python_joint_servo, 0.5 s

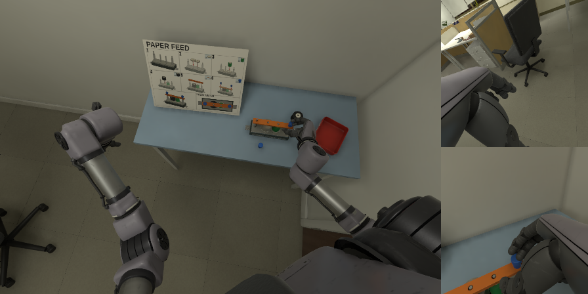R joints -33 21 110 -34 -49 129, 350 -438 142, 64 10 -77, 15 -99 0, 35, tips 15 22 124, 23 72 125, 5 72 126, -11 40 66, -27 38 60. L joints 29 -9 90 133 106 -105, 578 219 239, 14 -1 -99, -3 -100 0, 96, tips 15 12 123, 26 -105 124, 5 -106 125, -16 -106 122, -40 -102 103. Torso joints 582. Base. Camera 205 -27 887, 27 -16 -95, -51 -86 0
right.servo_j([-0.573, 0.362, 1.917, -0.587, -0.848, 2.246])
right.gripper.move(0.035)
right.move_thumb(0.015, 0.022, 0.124)
right.move_index(0.023, 0.072, 0.125)
right.move_middle(0.005, 0.072, 0.126)
right.move_ring(-0.011, 0.040, 0.066)
right.move_little(-0.027, 0.038, 0.060)
left.servo_j([0.501, -0.154, 1.574, 2.318, 1.843, -1.824])
left.gripper.move(0.096)
left.move_thumb(0.015, 0.012, 0.123)
left.move_index(0.026, -0.105, 0.124)
left.move_middle(0.005, -0.106, 0.125)
left.move_ring(-0.016, -0.106, 0.122)
left.move_little(-0.040, -0.102, 0.103)
torso.move(0.582)
base.move(0.000, 0.000, 0.000)

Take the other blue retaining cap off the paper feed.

right.servo_j([-0.603, 0.484, 1.855, -0.563, -0.804, 2.371])
right.move_middle(0.005, 0.071, 0.126)
left.servo_j([0.501, -0.156, 1.574, 2.317, 1.843, -1.823])
